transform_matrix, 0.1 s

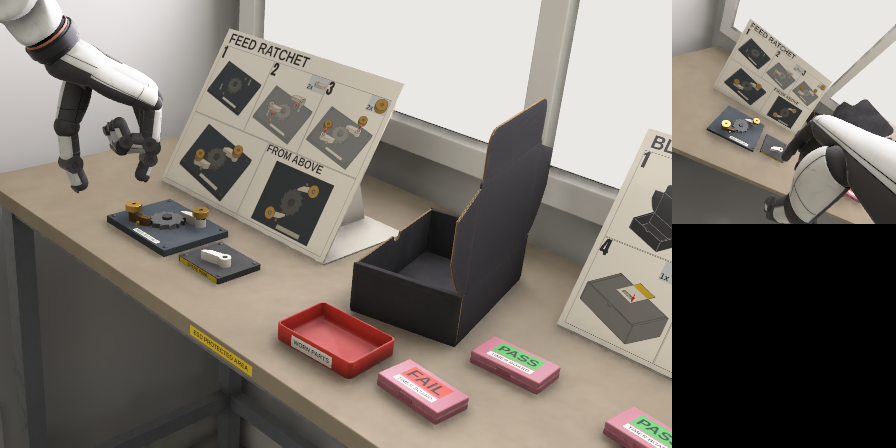R 563 -138 172, -1 0 -100, 98 -19 -1, 43, tips 22 21 177, 22 109 178, 9 62 105, -14 57 94, -30 56 85. Camera -79 -1116 625, 68 61 -41, 69 -72 7
matrix: 0.190 0.982 -0.011 0.563 0.982 -0.190 -0.004 -0.138 -0.006 -0.010 -1.000 0.172; gripper: 0.043; thumb: 0.022 0.021 0.177; index: 0.022 0.109 0.178; middle: 0.009 0.062 0.105; ring: -0.014 0.057 0.094; little: -0.030 0.056 0.085

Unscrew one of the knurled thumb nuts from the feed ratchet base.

matrix: 0.241 0.970 0.000 0.602 0.970 -0.241 -0.005 -0.094 -0.005 0.001 -1.000 0.159; gripper: 0.033; thumb: 0.022 0.033 0.176; index: 0.023 0.094 0.176; middle: 0.009 0.062 0.103; ring: -0.014 0.057 0.092; little: -0.030 0.056 0.083
